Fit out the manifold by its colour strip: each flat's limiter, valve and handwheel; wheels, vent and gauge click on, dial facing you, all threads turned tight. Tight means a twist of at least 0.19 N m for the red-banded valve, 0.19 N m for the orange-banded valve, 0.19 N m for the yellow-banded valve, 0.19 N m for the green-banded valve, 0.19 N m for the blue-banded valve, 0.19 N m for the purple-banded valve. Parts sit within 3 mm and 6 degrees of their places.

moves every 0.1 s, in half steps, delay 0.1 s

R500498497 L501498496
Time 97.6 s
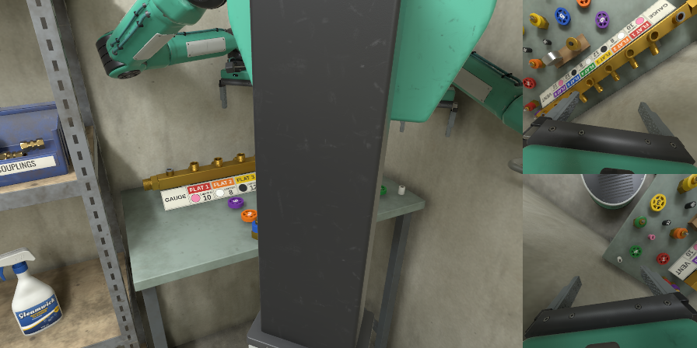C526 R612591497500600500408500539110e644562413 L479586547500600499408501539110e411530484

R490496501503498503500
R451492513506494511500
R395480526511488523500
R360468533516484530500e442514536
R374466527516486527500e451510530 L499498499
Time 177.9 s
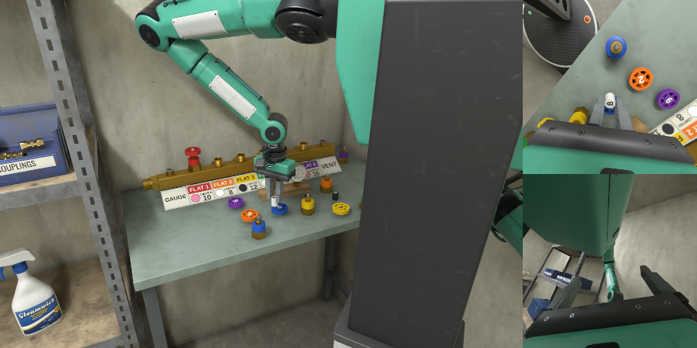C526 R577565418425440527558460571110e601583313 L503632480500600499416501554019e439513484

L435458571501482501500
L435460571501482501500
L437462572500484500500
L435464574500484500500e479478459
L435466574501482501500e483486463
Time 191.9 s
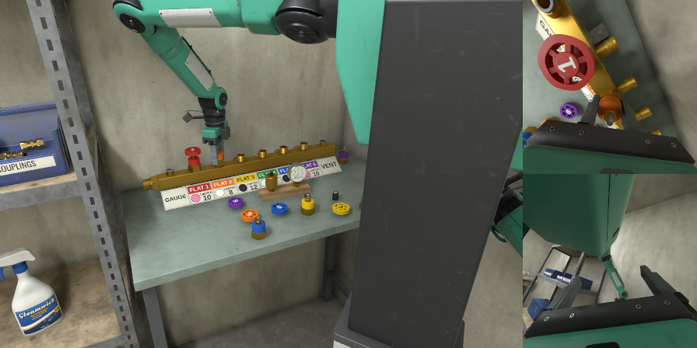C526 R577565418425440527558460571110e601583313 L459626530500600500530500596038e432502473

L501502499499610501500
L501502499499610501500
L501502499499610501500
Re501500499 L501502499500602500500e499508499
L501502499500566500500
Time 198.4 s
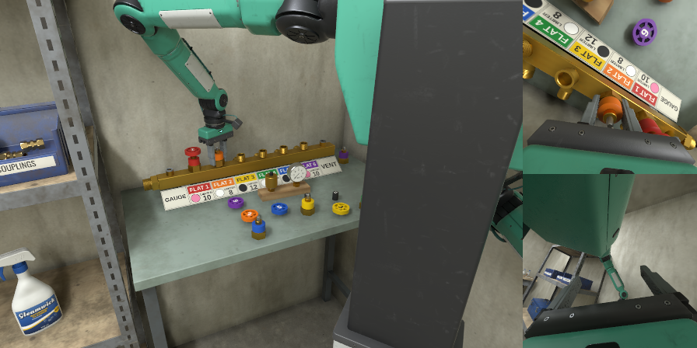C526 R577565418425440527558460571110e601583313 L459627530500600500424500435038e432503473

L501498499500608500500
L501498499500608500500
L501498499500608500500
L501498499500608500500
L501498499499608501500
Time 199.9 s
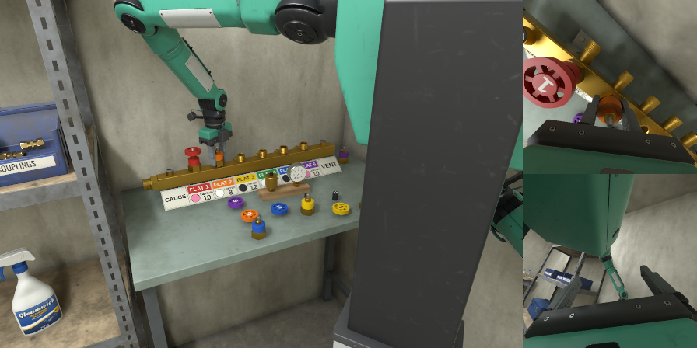C526 R577565418425440527558460571110e601583313 L459627530501600499567500575038e432502474

L501498499500618500500
L501498499500614500500
L501496499500580500500
L501496499500536500500
hold
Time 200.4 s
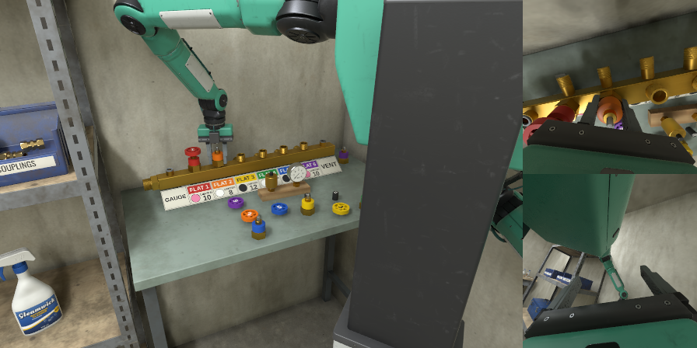C526 R577565418425440527558460571110e601583313 L459627530500600499600500497038e432503474

hold
L501496499500498500514
hold
L501498496
hold
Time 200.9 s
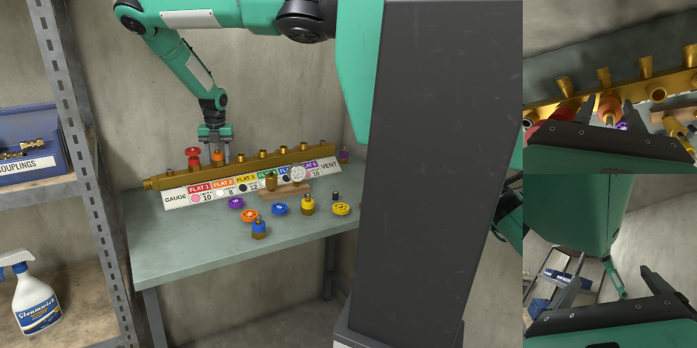C526 R577565418425440527558460571110e601583313 L459627530500600499600500497052e432503474

L500498497500490500500
L500498497501452501500
L500498497501412501500
L503498497500396500500
L501496499500394500500
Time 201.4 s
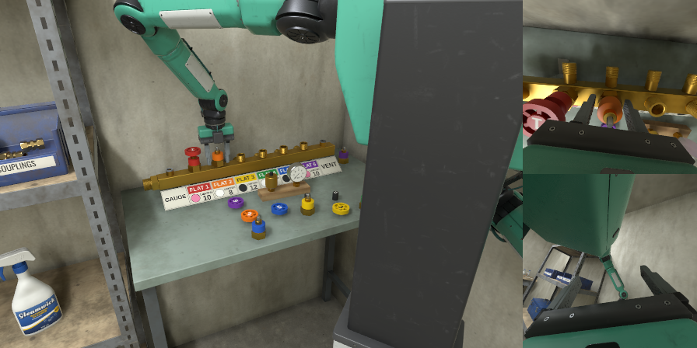C526 R577565418425440527558460571110e601583313 L459627530500600500595500530052e432503473

L501496499500392500500
L500498497500392500500
L500498497500390500500
L503498497500392500500
L503498497500394500500
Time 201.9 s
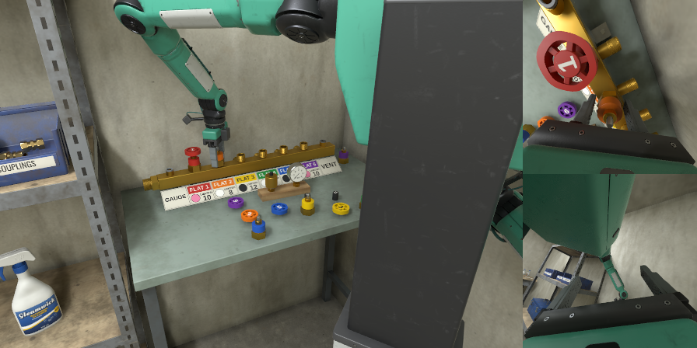C526 R577565418425440527558460571110e601583313 L459627530500600499515501599052e432503474

L501498499500394500500
L500498497500390500500
L500496497500392500500
L501496499500394500500
L501498499499392501500
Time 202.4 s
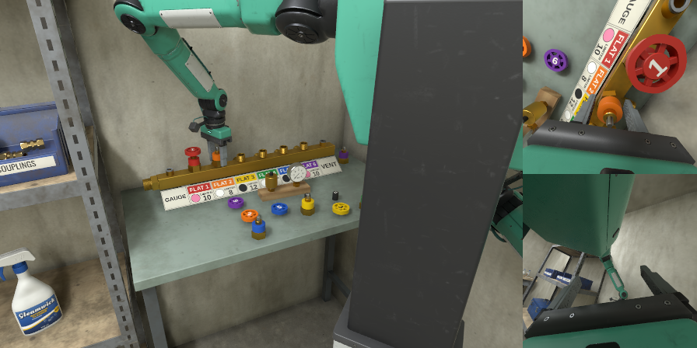C526 R577565418425440527558460571110e601583313 L459627530501600499432501573052e432502474

L501498496499392501500
L501498496501392501500
L501498499501394501500
L501498499500392500500
L501496499501392499500
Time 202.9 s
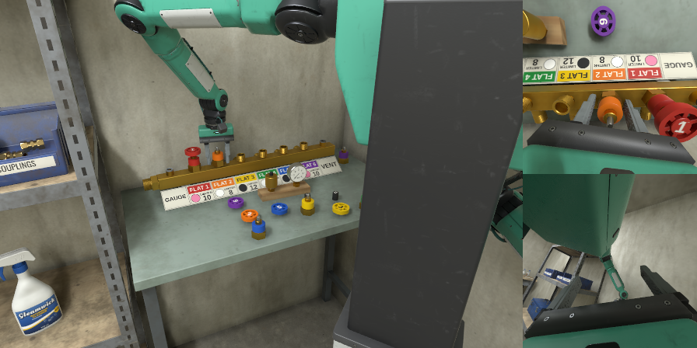C526 R577565418425440527558460571110e601583313 L459627530500600499404499472052e432502474

L501496499500392500500
Re497500503 L500498497500392500500e499506496
L500498497501394501500
L501496499501384501500
L501498496500388500500
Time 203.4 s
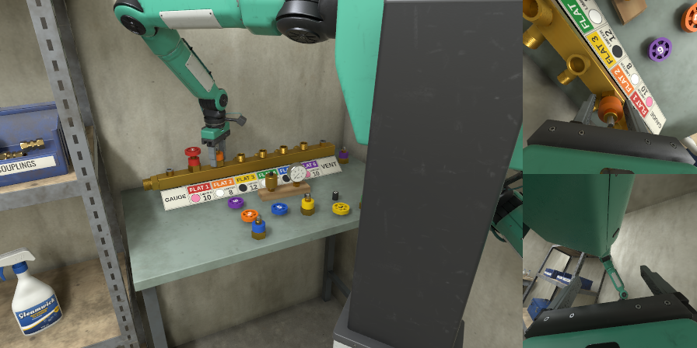C526 R577565418425440527558460571110e601583313 L459627530500600499472499404052e432503473

L503498497500392500500
L501498499500404500500
L500498497500440500500
hold
hold
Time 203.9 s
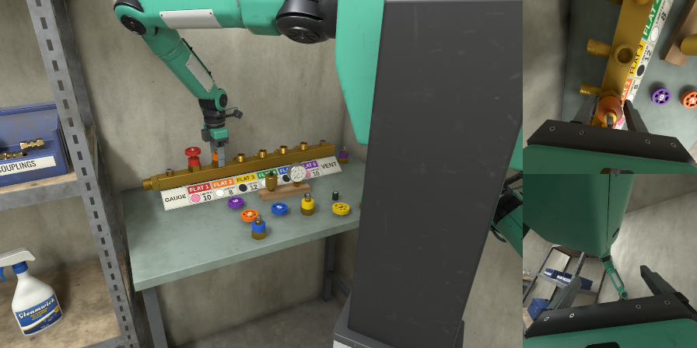C526 R577565418425440527558460571110e601583313 L459627530500600499546499411052e432503474

L501498499501500501476
hold
hold
hold
L503496497500502500500
L503496497500530500500
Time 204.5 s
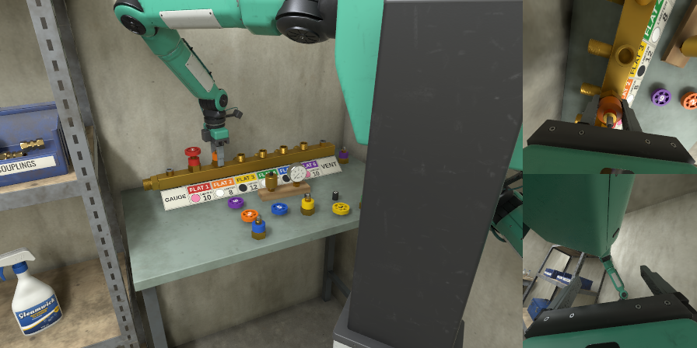C526 R577565418425440527558460571110e601583313 L459627530500600499547499412038e432503474

L503498497500572500500
L503498497500598500500
L503498497500606500500
L503498497499606499500
L503498497499608499500
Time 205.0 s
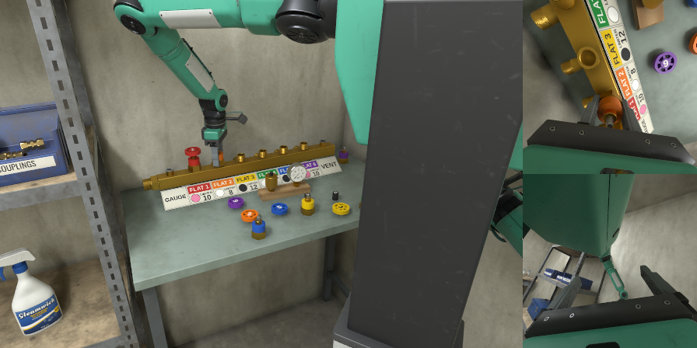C526 R577565418425440527558460571110e601583313 L459627530500600499474499403038e432503474

L503498497499608499500
L503498497499608499500
L503498497499608499500
L501498496499608499500
L501498496497608500500
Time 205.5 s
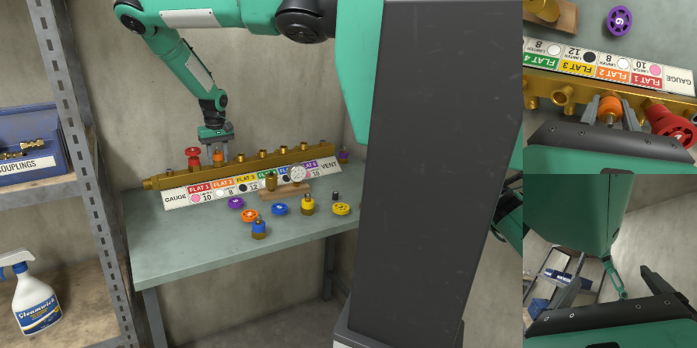C526 R577565418425440527558460571110e601583313 L459627530500600500405500470038e432503474

L503498497499608501500
L503498497499608501500
L503498497499608501500
L501498496499608501500
L501498496499608501500
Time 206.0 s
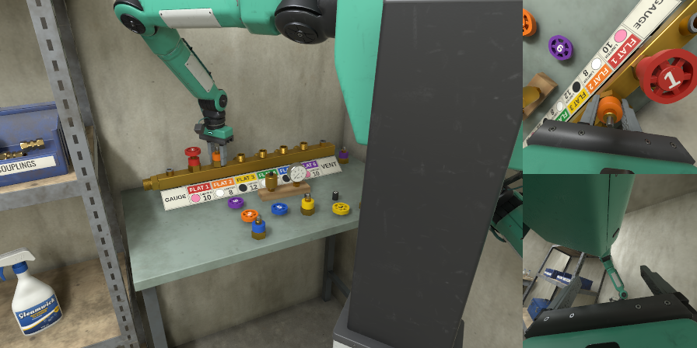C526 R577565418425440527558460571110e601583313 L459627530500600500424501564038e432502474

L501498496499608501500
L503498497499608501500
L501498499499608501500
L501498499499608501500
Re497500503 L501498499499608501500e499506496
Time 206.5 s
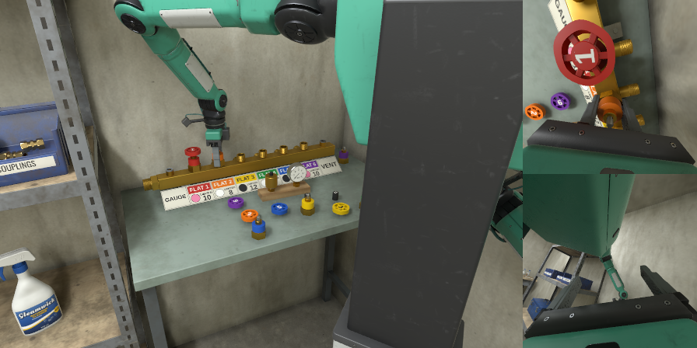C526 R577565418425440527558460571110e601583313 L459627530501600499513501599038e432502474

L501498499501610501500
L501498499501620501500
L501498499501616501500
L501498499501608501500
L501498499500606500500
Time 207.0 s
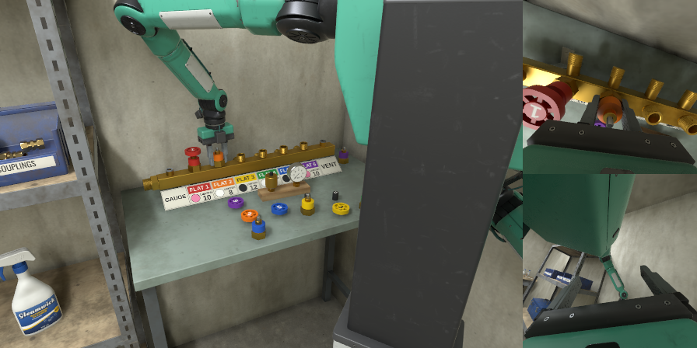C526 R577565418425440527558460571110e600582313 L459627530500600499591500541038e432503474

L501498499500578500500
L501496499501536501500
L501496499500510500500
hold
hold
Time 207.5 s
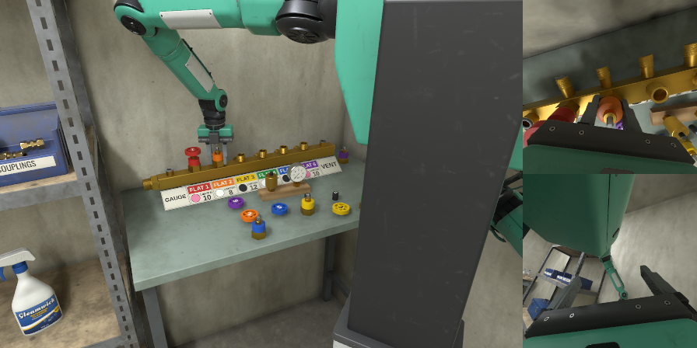C526 R577565418425440527558460571110e600582313 L459627530500600499600500496038e432503474

L501496499501500501514
hold
L501498496500498500500
hold
L500498497
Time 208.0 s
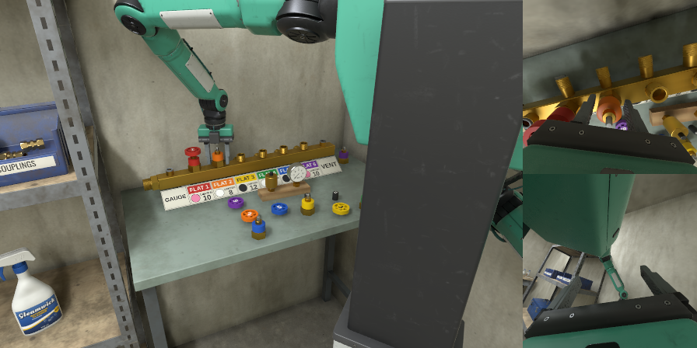C526 R577565418425440527558460571110e600582313 L459627530500600499600500496052e432503474

L501498499500472500500
L501498499500430500500
L500498497500402500500
L500496497501394501500
L500496497501392501500
